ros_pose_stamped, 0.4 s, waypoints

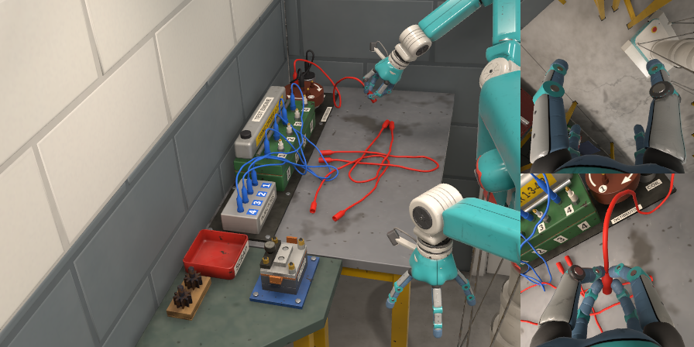R 347 -570 951, 56 -20 -81, -83 -10 -55, 14, tips 0 -12 122, 11 0 122, 0 16 122, -16 0 122. L 328 346 984, 0 -1 -100, -1 -100 1, 126, tips 0 73 123, 73 0 123, 0 -73 123, -73 0 123. Base. Camera 528 1243 1881, 8 -83 -55, -100 -4 -9
right_pose: {position: {x: 0.3467, y: -0.5703, z: 0.9510}, orientation: {x: -0.684, y: 0.660, z: -0.284, w: 0.129}}
right_gripper: {position: 0.0143}
right_thumb: {thumb_x: 0.0000, thumb_y: -0.0120, thumb_z: 0.1220}
right_index: {index_x: 0.0109, index_y: 0.0000, index_z: 0.1221}
right_middle: {middle_x: 0.0000, middle_y: 0.0157, middle_z: 0.1218}
right_ring: {ring_x: -0.0163, ring_y: 0.0000, ring_z: 0.1223}
left_pose: {position: {x: 0.3277, y: 0.3460, z: 0.9844}, orientation: {x: 1.000, y: -0.003, z: -0.002, w: 0.003}}
left_gripper: {position: 0.1261}
left_thumb: {thumb_x: 0.0000, thumb_y: 0.0727, thumb_z: 0.1231}
left_index: {index_x: 0.0728, index_y: 0.0000, index_z: 0.1231}
left_middle: {middle_x: 0.0000, middle_y: -0.0728, middle_z: 0.1231}
left_ring: {ring_x: -0.0728, ring_y: 0.0000, ring_z: 0.1231}
base: {forward: 0.0000, left: 0.0000, turn_left: 0.000}

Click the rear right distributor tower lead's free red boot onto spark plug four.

right_pose: {position: {x: 0.4385, y: -0.5903, z: 0.9883}, orientation: {x: -0.670, y: 0.537, z: -0.492, w: 0.143}}
right_gripper: {position: 0.0000}
right_thumb: {thumb_x: 0.0000, thumb_y: 0.0014, thumb_z: 0.1145}
right_index: {index_x: -0.0084, index_y: 0.0000, index_z: 0.1099}
right_middle: {middle_x: 0.0000, middle_y: -0.0035, middle_z: 0.1106}
right_ring: {ring_x: 0.0051, ring_y: 0.0000, ring_z: 0.1107}
left_pose: {position: {x: 0.3279, y: 0.3459, z: 0.9843}, orientation: {x: 1.000, y: -0.003, z: -0.002, w: 0.003}}
